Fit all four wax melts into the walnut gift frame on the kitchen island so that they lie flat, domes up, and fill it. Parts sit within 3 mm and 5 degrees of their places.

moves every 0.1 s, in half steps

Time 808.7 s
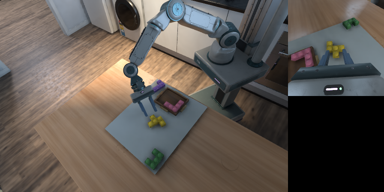C553 R489682359535565433411500454043e523606455

R507532490
R507530491500500500500
R505528491
R502518494
R501508498
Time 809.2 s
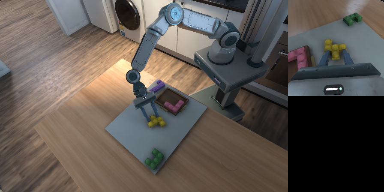C553 R491690356535565433411500454043e522610453

R500502500
hold
R500500500500500500460
R500500500500500500460
R500500500500500500473
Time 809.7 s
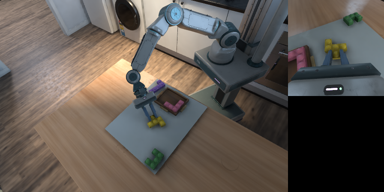C553 R491690356535565433411500454025e522610453

hold
R500498500
R500492500
R500482500
R500470500
R500462500
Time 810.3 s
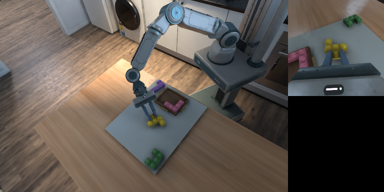C553 R491687356535566433411500454024e523608453

R500462500
R502468501e506486508
R500480500
hold
R500500500
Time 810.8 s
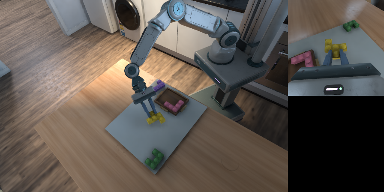C553 R491680356535566433411500454024e524605454

hold
R503498503
R513498514500498500500
R526496526500494500500
R540492541500486500500
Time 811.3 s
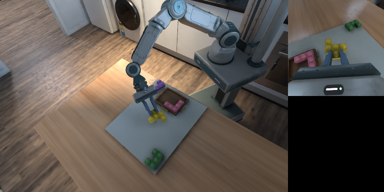C553 R493680359536566434412500452024e525603456

R554488553500480500500
R564488562498476499500
R568486567498472499500
R570488570500472500500
R568492567500474500500e520476539
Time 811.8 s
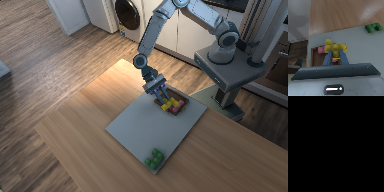C553 R508677373548565441423499436024e531594466

R557502556501480498500
R540512543501486498500
R521518521
R509518507
R500512500
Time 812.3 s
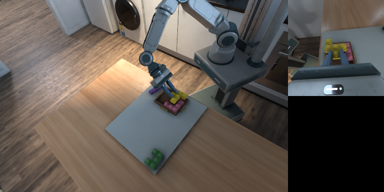C553 R520679384555565448432499427024e533593471

R500506500
R500502500
hold
hold
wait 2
R501506504
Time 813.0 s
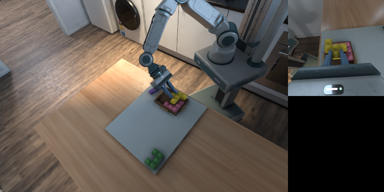C553 R520680384555565448432500427024e532593471

R502514507500498500500
R500514506
R499512502
R500512500
R502512501
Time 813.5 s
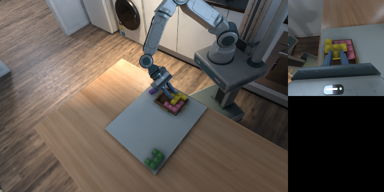C553 R520683385556565448432500426024e531595471

R499510502
R496506501
R496508499
R500512500
R502512499
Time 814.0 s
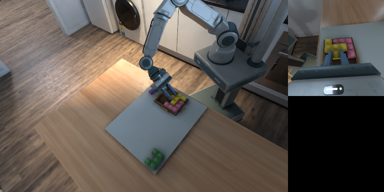C553 R519687385556565449432500426024e530596471

R504512499
R504508499
hold
hold
R500500500500500500510
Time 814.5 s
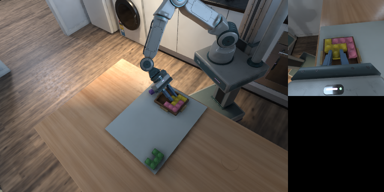C553 R520688384556565449432500426024e529597471

R500500500500500500507
hold
hold
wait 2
R500486500
R500470500
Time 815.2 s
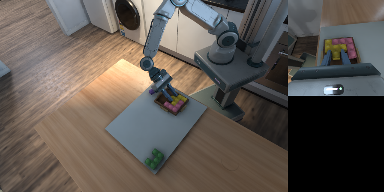C553 R520686384556565448432500426031e529597471

R500450494
R497438480500500500508
R494448446
R491466414501498498534e486518448
R488484395499496498500
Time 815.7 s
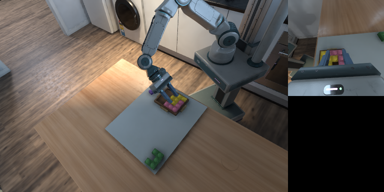C553 R518674371557565449433500426056e532594465

R487494392498496499540
R489496391500498500527
R489498391500498500515
R489498391498498499500
R487498392498498499500
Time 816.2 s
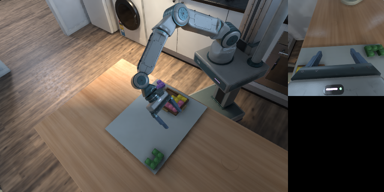C553 R515673342559564451436500424095e527606442

R488498390498498499500
R489500393
R495504409500498500500
R499510429
R504516457
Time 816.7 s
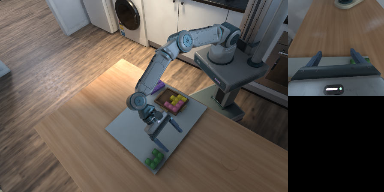C553 R513675318560564452437501422095e529624417

R507518481
R505510495
hold
hold
hold
hold
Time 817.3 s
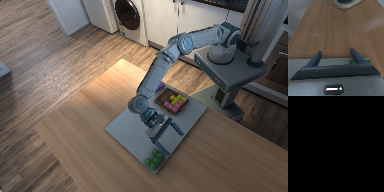C553 R514676317560564452437500422095e530626415

B501500500
B510500500
B525500500
B540500501
B548500501
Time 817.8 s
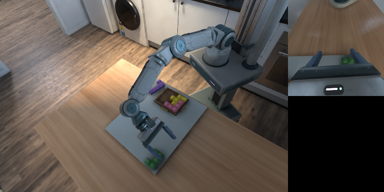C553 R503676312560564452437500422095e521626412

B548500501
B540500501
B525500501
hold
hold
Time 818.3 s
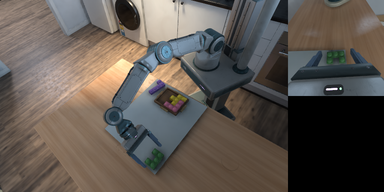C553 R489677305560564452437501422095e505627404

hold
hold
hold
hold
hold
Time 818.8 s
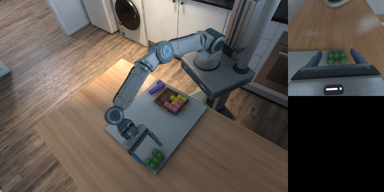C553 R490676306560564452437500422095e506626404

R505516497
R512530495
R512540493
R510540495499502502500
R509538496
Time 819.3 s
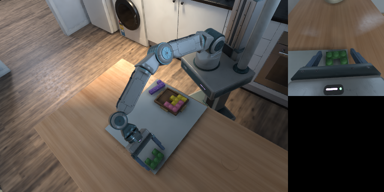C553 R493685304559564451437500423095e505628404

R507530496
R506518495
R502508499
hold
hold
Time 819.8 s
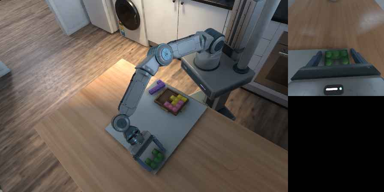C553 R493689304559564451436500423095e505630404

R500500500500500500460
R500500500500500500460
R500500500500500500460
R500500500500500500490
R500498500500500500490
R500490500500500500490
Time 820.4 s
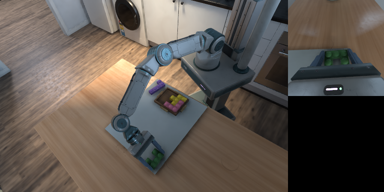C553 R493689304559564451436500423077e505630404

R500480500
R502470501
R500462500
R500462500
R500468500
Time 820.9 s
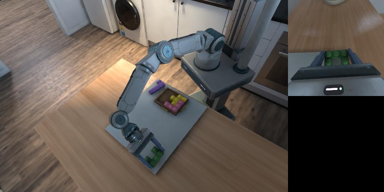C553 R493681304559565451436500423077e506626404

R500482500
hold
hold
hold
R502498509500506500500
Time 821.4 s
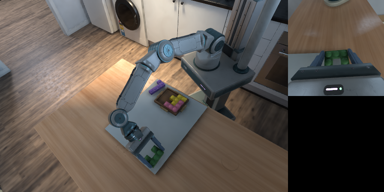C553 R494679304559564451436500423077e507625404

R505496520500514500500
R508494531500524500500
R508496536500530500500
R508498536501534498500
R508498536501536498500
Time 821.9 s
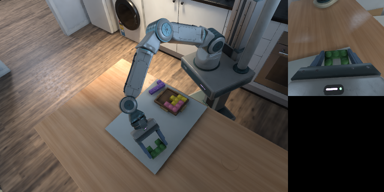C553 R496678312545564437419500442077e506609419

R507498535500536500500
R505496533500536500500
R504496530500538500500e515456550
R504498530502538501500e516460546
R504498530502536501500e518464540
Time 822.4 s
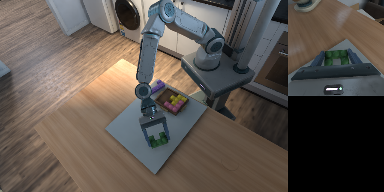C553 R497677320520564426404500474077e510595433

R502498530500536500500e517470536
R502498528500538500500e513474535
R502498528500538500500e510480532
R502498528500536500500
R500500529500536500500
